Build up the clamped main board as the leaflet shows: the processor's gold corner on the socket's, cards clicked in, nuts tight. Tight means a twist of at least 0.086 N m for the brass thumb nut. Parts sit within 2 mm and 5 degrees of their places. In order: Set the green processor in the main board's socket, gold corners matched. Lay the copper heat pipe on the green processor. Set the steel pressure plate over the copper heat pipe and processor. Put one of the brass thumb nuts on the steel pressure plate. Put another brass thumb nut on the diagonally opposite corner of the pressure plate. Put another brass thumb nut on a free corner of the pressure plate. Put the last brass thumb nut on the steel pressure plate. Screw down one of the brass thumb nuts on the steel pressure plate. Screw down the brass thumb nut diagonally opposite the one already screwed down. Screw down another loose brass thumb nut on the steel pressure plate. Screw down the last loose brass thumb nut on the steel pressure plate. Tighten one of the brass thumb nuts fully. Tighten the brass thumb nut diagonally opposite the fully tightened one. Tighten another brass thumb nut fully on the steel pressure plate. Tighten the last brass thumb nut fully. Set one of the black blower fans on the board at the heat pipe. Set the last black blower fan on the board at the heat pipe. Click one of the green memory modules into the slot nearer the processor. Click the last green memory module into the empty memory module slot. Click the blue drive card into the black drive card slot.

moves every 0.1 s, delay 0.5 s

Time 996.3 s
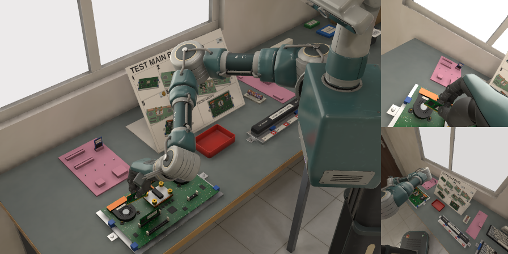C538 R462720458479598500437486576000t515542623i524552625m506553625r490542556l478542551e498654519

R502504498
hold
R501500499
hold
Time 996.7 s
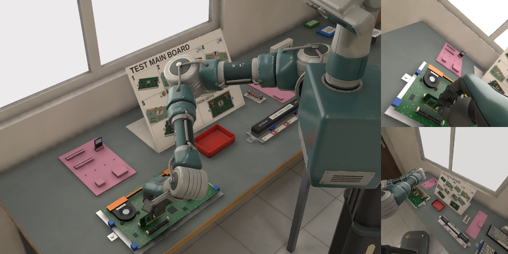C538 R473726448493600505436492576000t515542623i524552625m506553625r490542556l478542551e494658506

hold
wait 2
R500501500
Rt506539475m498478485r500501500
hold
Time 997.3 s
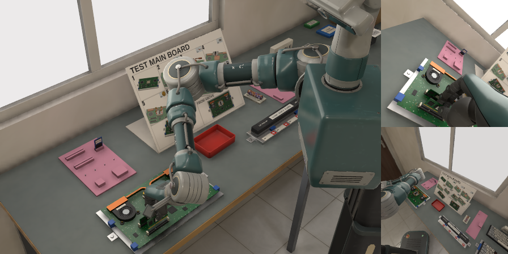C538 R473728447494600505436492576000t515542623i524552625m506553625r490542556l478542551e494658504

hold
R502501498503500502500
R502502497505499504500
R503503496505499505500
R502503497505499505500
R502502498
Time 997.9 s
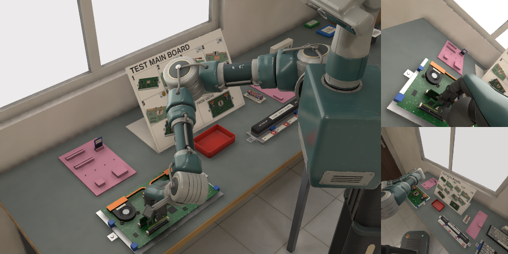C538 R473728447494600505436492576000t515542623i524552625m506553625r490543556l478542551e494658504

hold
R501499499500500501500
hold
hold
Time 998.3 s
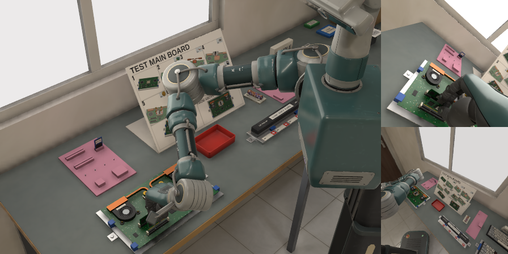C538 R473729447489599511436484575000t515542623i524552625m506553625r490543556l478542551e493659501

R501502499
R501505500501500500500
R501507500
R501507499
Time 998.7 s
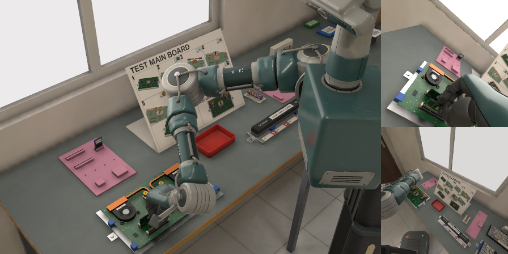C538 R473730447487598513436481574000t515542623i524552625m506553625r490543556l478542551e493660499

R501508499
R501510499
R501512498
R501513498
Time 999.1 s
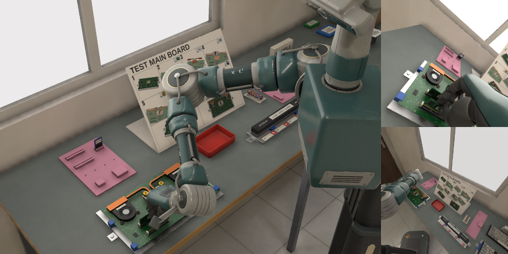C538 R473731447486598513436481574000t515542623i524552625m506553625r490543556l478542551e493660499

R501515498t507540474i494479489m498479487
R501516498500500499500
R501515499
hold
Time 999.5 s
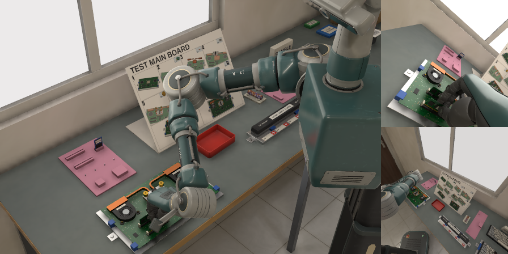C538 R473732447486598514436480574000t515542623i524552625m506553625r490543556l478542551e494662498

hold
R501510499
R501508499e500500499
R501505500
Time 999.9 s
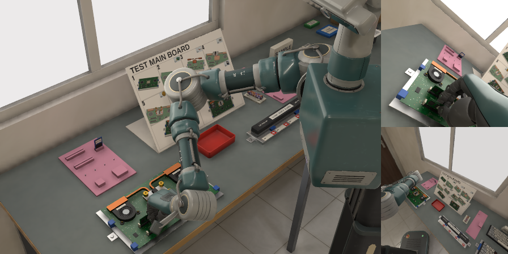C538 R473734447485598514436480574000t514543623i524553625m506554624r490543556l478542551e494663498

R500502500
R500500500
R500499500
R500499499
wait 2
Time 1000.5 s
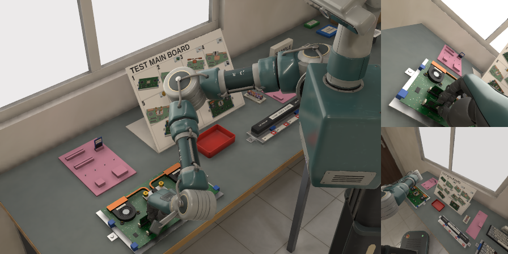C538 R473734447486598514436480574000t515543623i524553625m506554625r490543556l478542551e494662498

Rt503523489i497489495m499489494
Rt499500500i500499500m500499500
Rt500499500i500501500m500501500
Rt500499500i500502500m500502500
R501500499t500499499i500502499m500502499
Rt500499500i500503500m500502500
Rt501495500i500505500m500504500r500498503l500499503
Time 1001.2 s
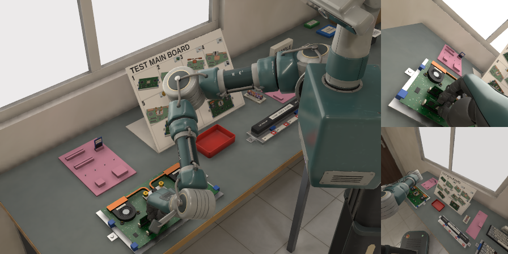C538 R473733447487598514436481574000t515542623i524553625m506554625r490543556l478542551e494662498

Rt501495501r500497504
Ri499503500m500503500r500498506l501498506
Rr500500504
Rt500498500r500500503l500500503
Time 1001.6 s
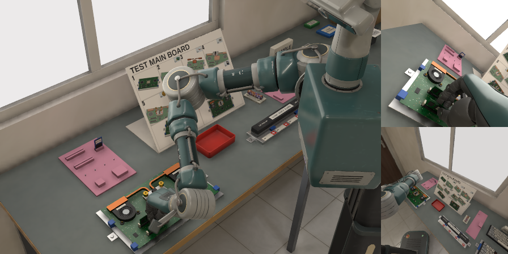C538 R473733447486598514436481574001t514539624i525555625m506556625r490543556l478542551e494662498

Rt500499500r500500502l500500502
Rr500500502l500500502
Rr500500502
Rr500500502
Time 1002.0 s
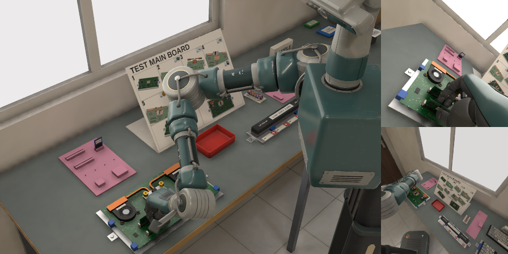C538 R473733447486598514436481574010t515534624i524560625m506560625r490540560l478540554e494662498

R501498499t500497500i500503500m500503500
R501494499
R500488501
R498483505499500501500
R492482515497500504500
R484483528495500507500e504481535
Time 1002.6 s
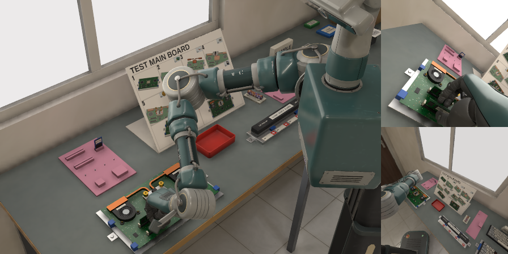C538 R473733447486598514436481574012t515533624i524560625m506561625r490540565l478539559e494662498

R477486540493499510500e509478547
R473489548493499512500e515479553
R472493551494499512500e520484552
R471495551496500511500e522489545
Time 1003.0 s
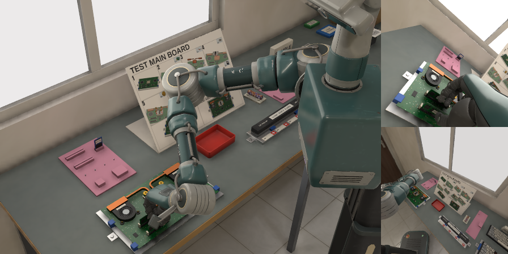C538 R473729448486598513436481574018t515530624i524563625m506563625r490540566l478540559e493660500

R470497551499500510500e522490539
R468497551501500507500e520488532
R468498550503501504500e518489527
R468498550505501501500e515492520
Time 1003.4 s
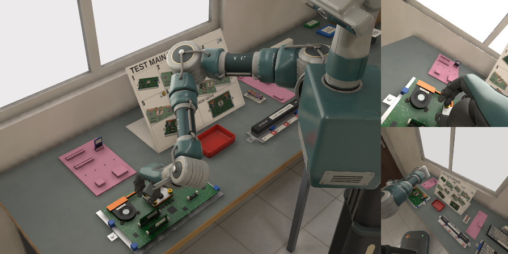C538 R463723463473596504438479575018t515530624i524563625m506563625r490540566l478540559e497652518

R468499550505501497500e512492515
R467499550505502493500e507490509
R467500550505502490500e503491504
R468501549504501489500e499493500
